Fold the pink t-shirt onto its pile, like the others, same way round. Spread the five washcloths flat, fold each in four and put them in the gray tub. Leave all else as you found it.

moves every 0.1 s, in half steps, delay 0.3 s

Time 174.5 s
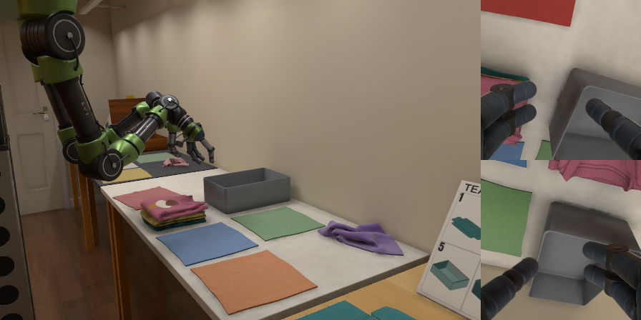C512 R470575610533591526425509565039t500471646i512528647m488528647e398562537 L444575655515599508572484567043t500531645i512470647m488471647e351564616

B504426500
B504427500
B504428500
B505429500
B504431500
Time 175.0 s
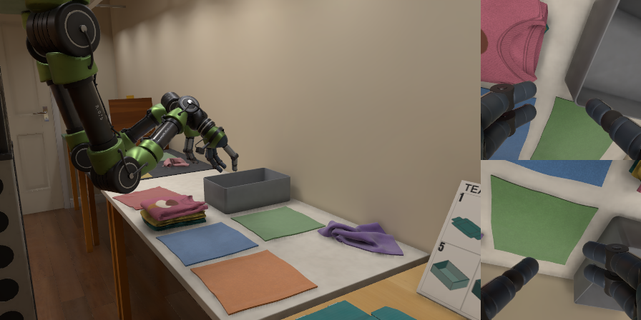C512 R491576576533591526425509565039t500471646i512528647m488528647e419562503 L465575620515599508572484567043t500531645i512470647m488471647e372564582

B504433500
B504436500
B504438500
B503442500
B503446500
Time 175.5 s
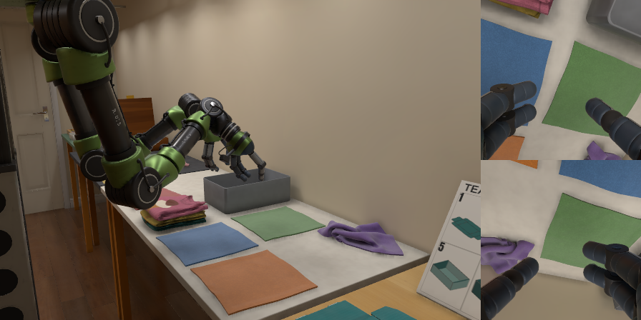C512 R511576544533591526425509565039t500471646i512528647m488528647e438562471 L484575588515599508572483567043t500531645i512470647m488471647e391564550

B503450500
B503453500
B503458500
B503463500
B502468500
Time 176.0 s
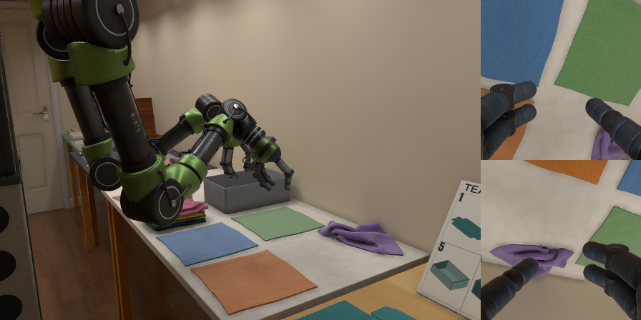C512 R526575518533591526425509565039t500471646i512528647m488528647e453562447 L500575562515599508572483567043t500531645i512470647m488471647e406564526

B501473500
B501478500
B501483500
B501489500
B500494500
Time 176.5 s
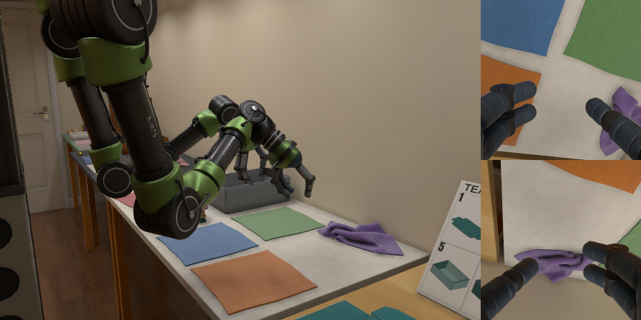C512 R536576503533591526425509565039t500471646i512528647m488528647e461562432 L509575547515599508572483567043t500531645i512470647m488471647e415564511

hold
hold
hold
hold
hold
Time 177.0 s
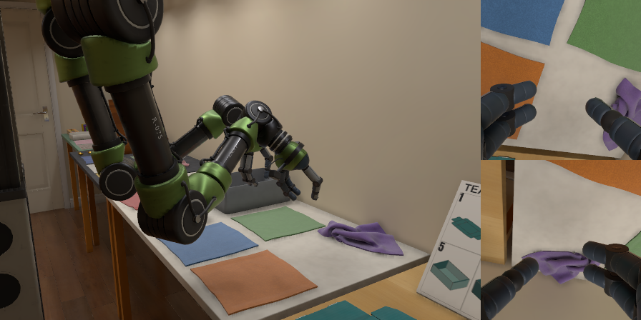C512 R538576499533591526425509565039t500471646i512528647m488528647e463562430 L511575543515599508572483567043t500531645i512470647m488471647e416564509

hold
R499502498 L499502498
R497514499e501514502 L497514499e503514501
R497530499e501532502 L497530499e503532501
R497548499e500548500 L497548499e500548500
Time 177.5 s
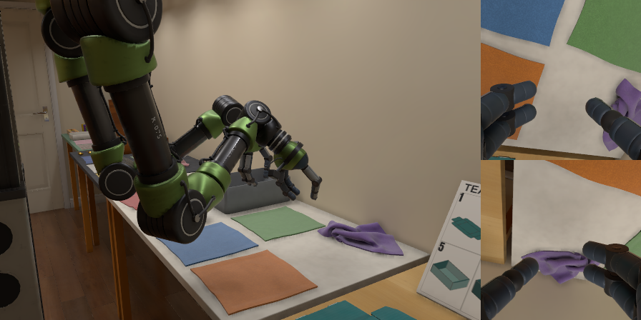C512 R537575499533591526425509565039t500471646i512528647m488528647e463562430 L511575543515599508572483567043t500531645i512470647m488471647e416564509

R499560498e499554498 L499560498e497554499
R499562498e499554498 L499562498e497554499
R499558498e499554498 L499556498e500554500
R499554498e500552500 L499552498e500552500
R499550498e501552502 L497550499e503552501
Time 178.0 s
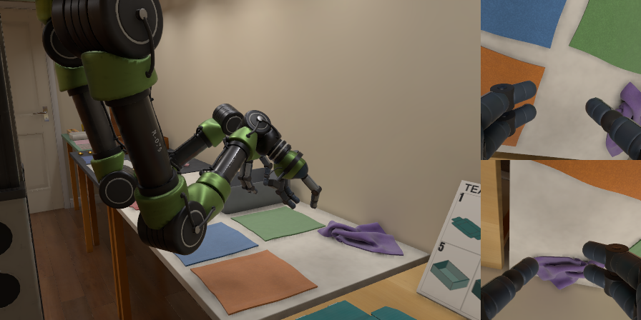C512 R537584499533591526425509565039t500471646i512528647m488528647e463571429 L511584544515599508572483567043t500531645i512470647m488471647e415573508

R499550498e501552502 L497550499e503552501
R499550498e501552502 L497550499e503552501
R497550499e501552502 L499550498e503552501
R497546499e502552504 L499546498e504552500
R497534499e503548505 L499534498e508548502
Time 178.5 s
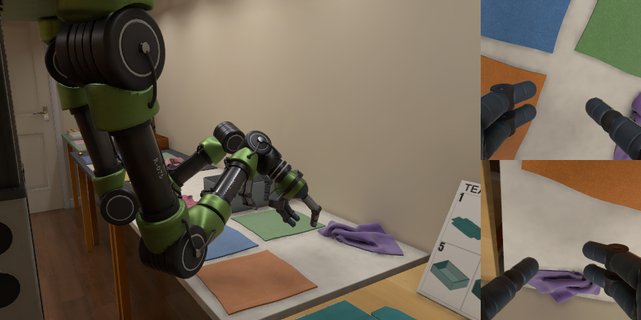C512 R537596499533591526425509565039t500471646i512528647m488528647e463582429 L511596544515599508572484567043t500531645i512470647m488471647e415584508

R499518498 L499518498
L499506498
hold
hold
R522498515496502505500 L526500515498498501500
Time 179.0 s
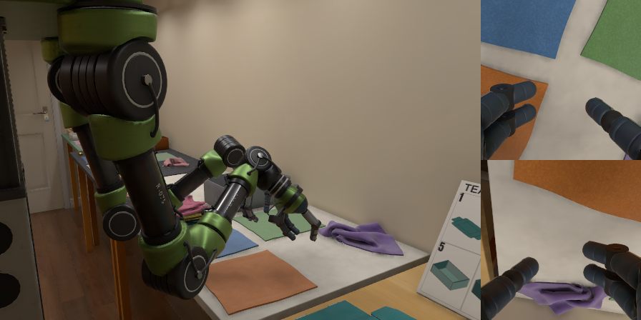C512 R537604499533591526425509565039t500471646i512528647m488528647e463591430 L511604544515599508572483567043t500531645i512470647m488471647e416593509

R547496531494504510500 L557498533497496504500
R566492546492504514500 L580496547497494504500
R572494549492504514500 L587498551497494504500
R572492549492504514500 L587496551497494504500
R569490547492506514500 L585494547497494504500
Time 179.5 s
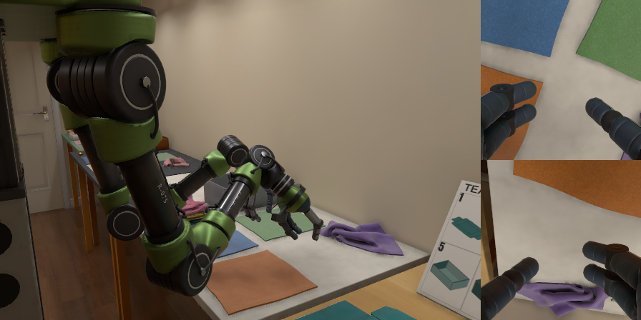C512 R542604502531592523425508566039t500471646i512528647m488528647e469587437 L517604547514599507571485569043t500531645i512470647m488471647e425590511

R569490547492506514500 L585492547497494504500
R571490546490506515500 L586494549497494504500
R571492548491504516500 L586494549497494504500
R566492546492504514500 L580496547497496504500
R547492531 L556494531
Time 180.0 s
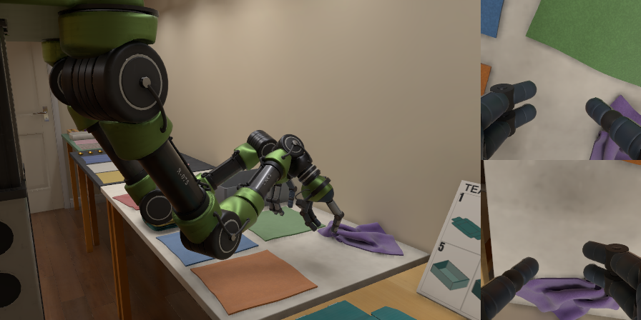C512 R557603513521597516427505568039t500471646i512528647m488528647e484574453 L536603558510599505569489572043t500531645i512470647m488471647e444581519

R522494515499502503500 L526496515
hold
hold
R498498496500500500500
R499500498
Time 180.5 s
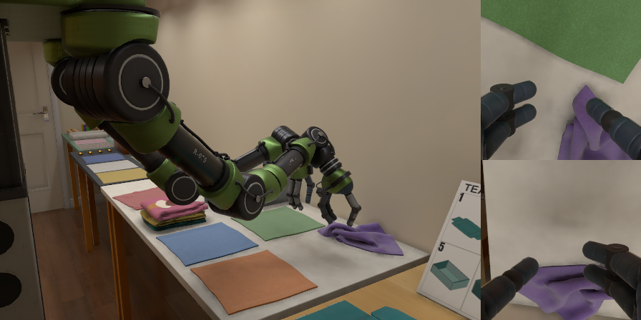C512 R568602521514599510428503570039t500471646i512528647m488528647e493563461 L549603566507600504567492574043t500531645i512470647m488471647e454573523

hold
hold
B500504500
B502514500
B504528500
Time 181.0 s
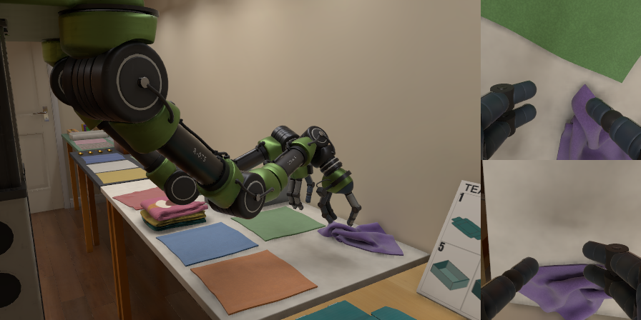C512 R568602521514599510428503570039t500471646i512528647m488528647e493562461 L549603565507600504567492574043t500531645i512470647m488471647e454573523

B505542500
B506551500
B507556499
B507555499
B506549500
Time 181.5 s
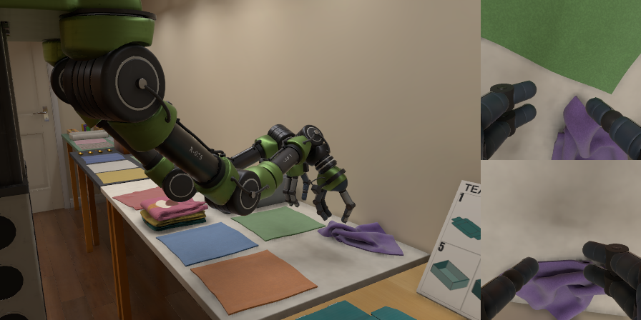C512 R564602533513599511428502570039t500471646i512528647m488528647e487562477 L544603578507600505567492574043t500531645i512470647m488471647e448573539

B505539500
B503526500
B502512500
B506502500
B517499500
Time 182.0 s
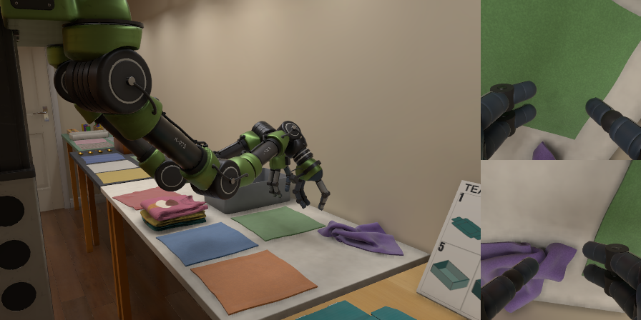C512 R554602558514599510429503570039t500471646i512528647m488528647e479563499 L535603603508600504567492574043t500531645i512470647m488471647e440573561

B529499500
B537500500
B538501500
B534501500
B524500500
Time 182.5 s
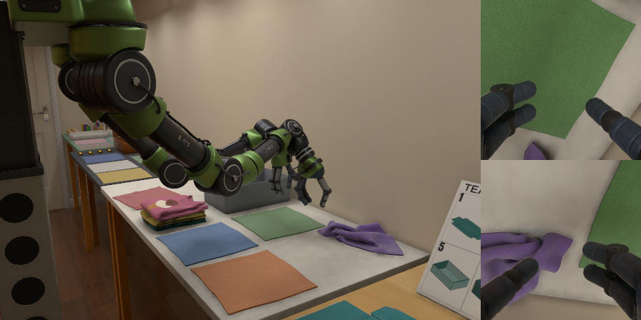C512 R561601562514598511429502570039t500471646i512528647m488528647e489562505 L542602607508600505567491573043t500531645i512470647m488471647e449573567

B511500500
hold
hold
hold
hold
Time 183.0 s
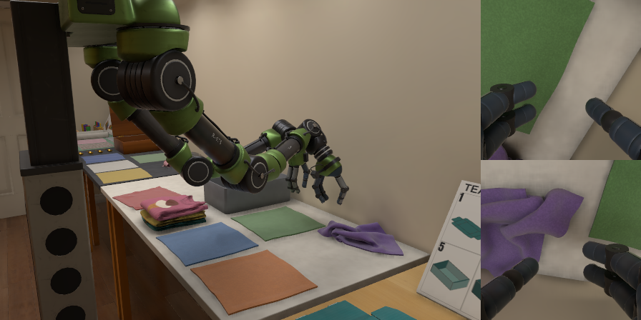C512 R573602569513599510429502570039t500471646i512528647m488528647e497563509 L554604614507600504567492574043t500531645i512470647m488471647e458574572

hold
hold
L496496497
hold
hold
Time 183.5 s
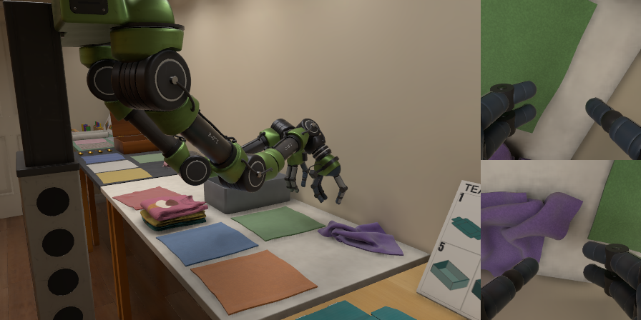C512 R573602569513599510429502570039t500471646i512528647m488528647e498562510 L553603614507600504567492574043t500531645i512470647m488471647e458573572

hold
hold
hold
R514500472498498501500 L495496473500502500500
R531500444499496503500 L491496446500504500500
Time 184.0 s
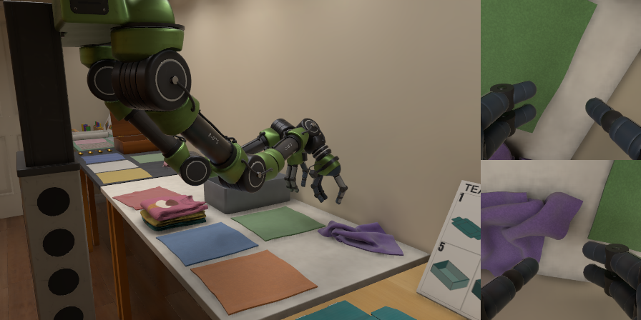C512 R572602569514599510429503570039t500471646i512528647m488528647e498562510 L553603614508600504567492574043t500531645i512470647m488471647e458573572

R545504423497496504500 L489496426500506500500
R549504419499496503500 L489494422
R550504420497496504500 L489494422500506500500
R548504421497496504500 L489494422500506500500
R548502421497494504500 L487496423500506500500
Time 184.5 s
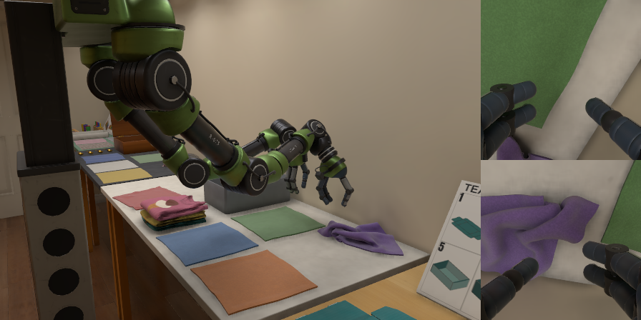C512 R578602560512599510427502569039t500471646i512528647m488528647e500565504 L552603605508600504569492572043t500531645i512470647m488471647e456576567

R548502421497494504500 L487496423500506500500
R548502421497496504500 L487496423501506502500
R547506424497496504500 L490496423501506502500
R542514439 L493496433500506500500
R537522455 L496498443500506500500
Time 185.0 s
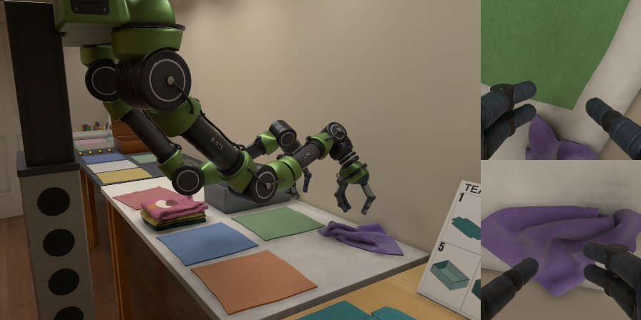C512 R589603544508599508425501566039t500471646i512528647m488528647e505566496 L550602589508600504572491569043t500531645i512470647m488471647e453579560

R531528469 L497500449500506500500
R530532475 L498498451500508500500
R530532477 L498498451500508500500
R532532476 L498498451500508500500
R530532477 L498498451500506500500
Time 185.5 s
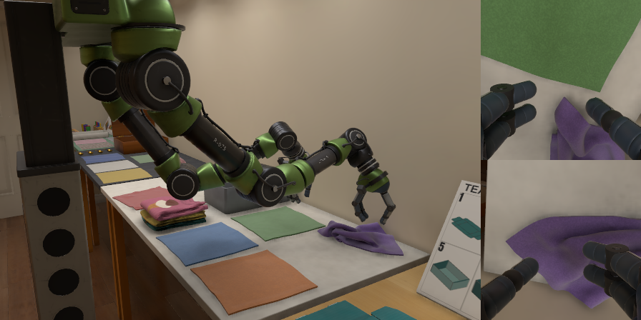C512 R598608533507599508424500565039t500471646i512528647m488528647e509566492 L549602575508600504575491566043t500531645i512470647m488471647e451580555

R529530478 L500498454500506500500
R518520483 L498498467
hold
L497498495
hold
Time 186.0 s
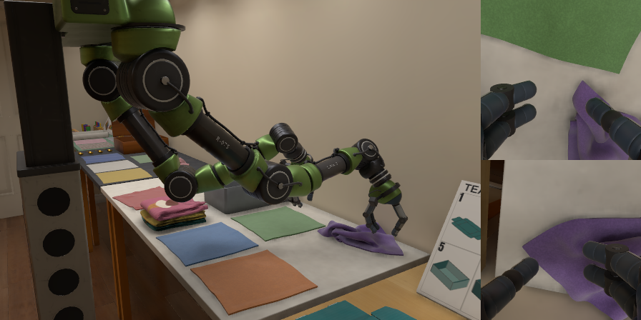C512 R605615528507600507424500565039t500471646i512528647m488528647e513563491 L549602565508600504578491562043t500531645i512470647m488471647e451580552

hold
hold
hold
R498496501 L496498502
hold
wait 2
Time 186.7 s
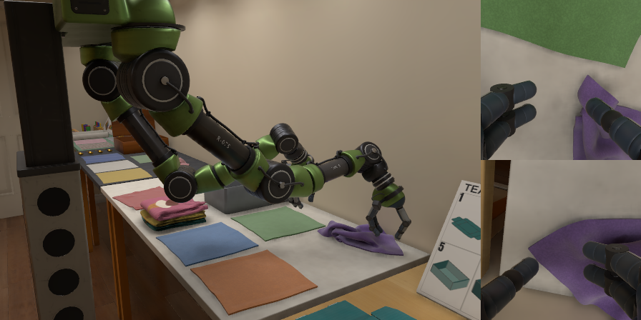C512 R605616527507599508424500565039t500471646i512528647m488528647e513563490 L549602564508600504579491561043t500531645i512470647m488471647e451580552

hold
R499508503500504500500
R503520505499506503500
R505528509497508504500
R507530510497510504500
R507528510498510501500
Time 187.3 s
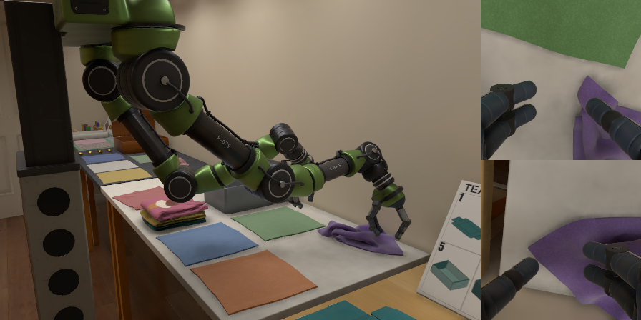C512 R606617528507600507425500566039t500471646i512528647m488528647e514562491 L549601564508600504579491561043t500531645i512470647m488471647e451581552

R505528509498510501500
R500524504
R498520501
R497518499
R497516499500500500500
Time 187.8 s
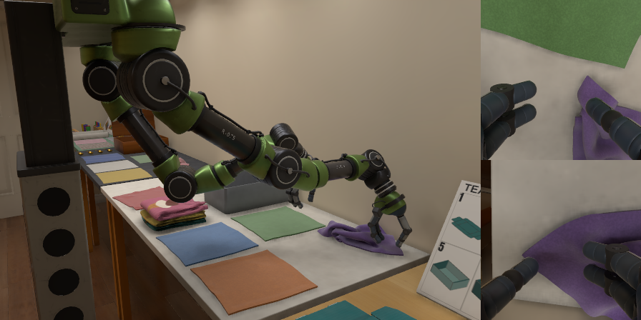C512 R608624529505600505430500571039t500471646i512528647m488528647e519554495 L549601564508600504579491561043t500531645i512470647m488471647e451581552

R497512499
R497508499
R497506499
R495506498
R495506498
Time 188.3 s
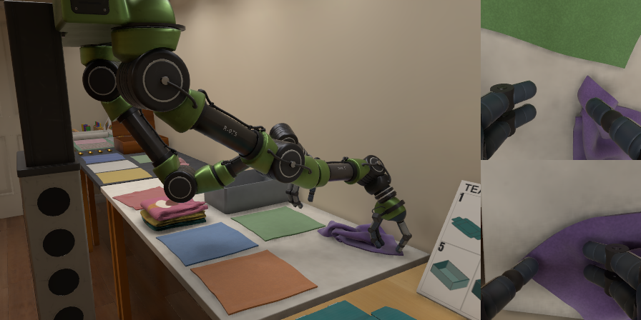C512 R608628530505600505430500571039t500471646i512528647m488528647e520552496 L549601564508600504579491561043t500531645i512470647m488471647e451581552

R495508498
Rt500501499
Ri500500501
hold
hold
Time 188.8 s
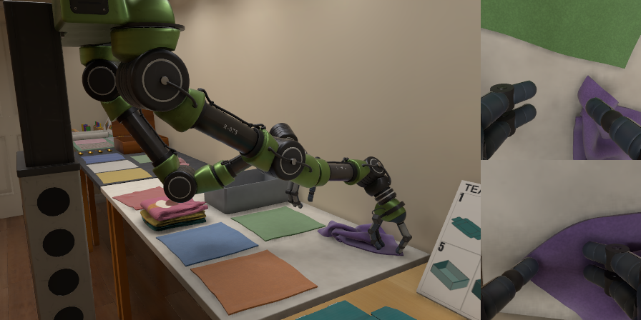C512 R608629530505600505430500571039t500471646i512527646m488527647e521550496 L549601564508600504579491561043t500531645i512470647m488471647e451581552

R493506499t500504499i500497500m500496499
Rt500515496i500489498m500488497
R491506500t500526490i500480494m500479493
R491506500t500530486i500475491m500475491
R490502503i500479493m500480493
R490498503t500510497i500489497m500488497
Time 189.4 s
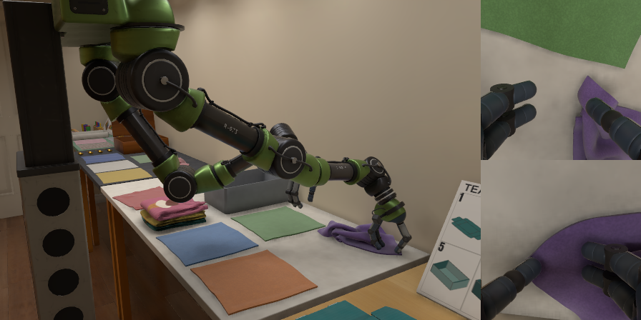C512 R608629530505600506430499571024t500480643i512522645m488521645e521550496 L549601564508600504579491561043t500531645i512470647m488471647e451581552

R490498503t500507499i500492499m500492498 L497498499
R490498503m500491497
R490500503t500508498m500491497
R490500503t500510497i500490497m500489497
R492500502t500510496m500489496
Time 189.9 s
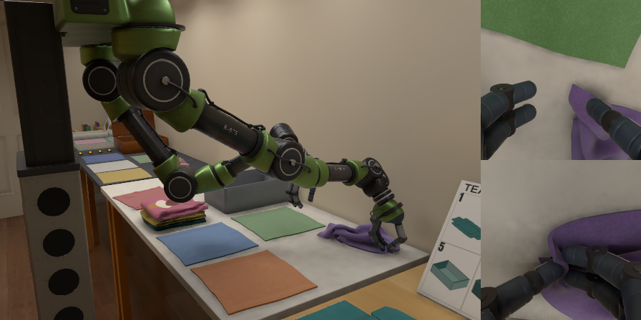C512 R607629531505600505430500571000t500494639i512509643m488509643e520551497 L549601564508600504579491561043t500531645i512470647m488471647e451581552

R492500502t500514493i500486495m500485494
R490502503t500517491i500484493m500483492
R490502503t500518490i500483492m500482491
R490502503t500520489i500482492m500481491
R490502503i500482491m500481490
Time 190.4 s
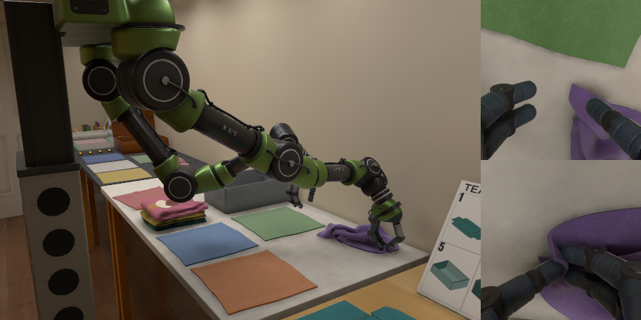C512 R606629532505600505430500571000t500494640i512509644m488509644e519552497 L549601564508600504579491561043t500531645i512470647m488471647e451581552

hold
Rt500520488m500480490
hold
hold
hold
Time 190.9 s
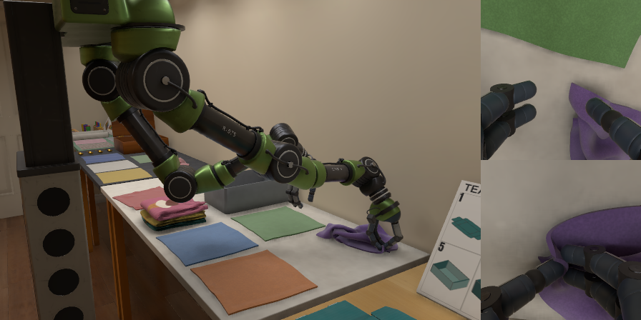C512 R605629532505600505430500571000t500494640i512508644m488508644e519553497 L549601564508600504579491561043t500531645i512470647m488471647e451581552

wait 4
R493490495502500499500
R493478490
R492468486503498496500
R491462484504498495500
R491464484503498494500
R491464484504498495500
R494464485504498495500
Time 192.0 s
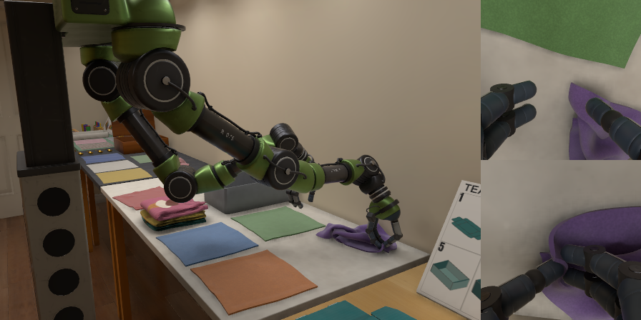C512 R604626531506600506429500571000t500494640i512508644m488508644e515559494 L549602564508600504579491561043t500531645i512470647m488471647e451581552

R493464483504498495500
R488460477503498494500
R481456469502498492500
R477452462502496492500
R475452459502496492500
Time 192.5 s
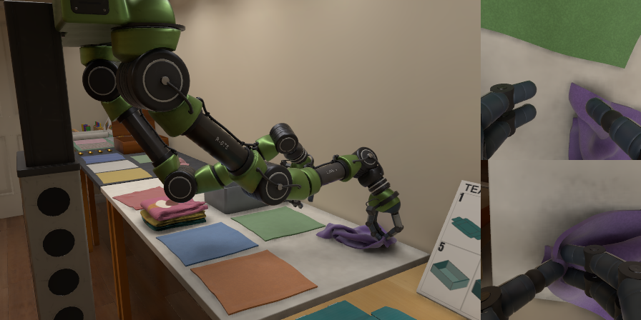C512 R603618528510599510428500570000t500494640i512508644m488508644e510566489 L549602564508600504579491561043t500531645i512470647m488471647e451581552

R475452459501496493500
R475452459501496493500
R475452459502496492500
R475452459502496492500
R475454459502496492500
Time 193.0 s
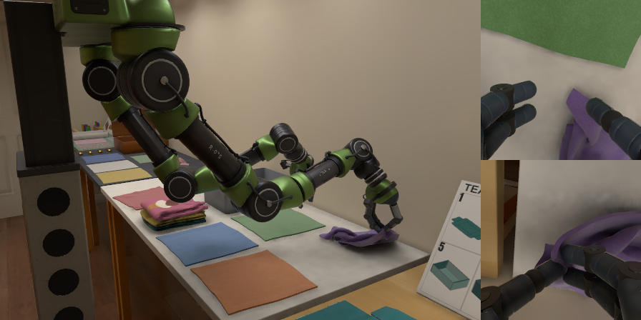C512 R599609520516598512427503568000t500494640i512508644m488508644e503575483 L549601564508600504579491561043t500531645i512470647m488471647e451581552

R476454461502496492500
R475454466501496490500
R473454471501496490500
R471454477501496490500
R472454479501496490500
